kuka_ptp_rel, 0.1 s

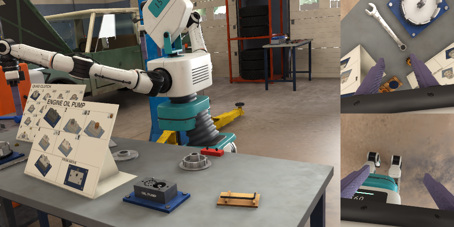R joints 158 31 -105 98 150 -104 67, 279 -121 342, 0 0 -100, 0 -100 0, 128. L joints 128 56 -116 35 -84 110 -150, 451 623 214, 0 0 -100, 82 -58 1, 60. Torso joints 282. Base. Camera -854 1508 493, 53 -81 -24, -85 -52 -10

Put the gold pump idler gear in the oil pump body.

R: PTP_REL {A1 0.04, A2 -0.09, A3 0.03, A4 -0.04, A5 0.05, A6 0.00, A7 0.05}
L: PTP_REL {A1 0.62, A2 3.23, A3 0.30, A4 7.10, A5 0.17, A6 -0.84, A7 4.76}
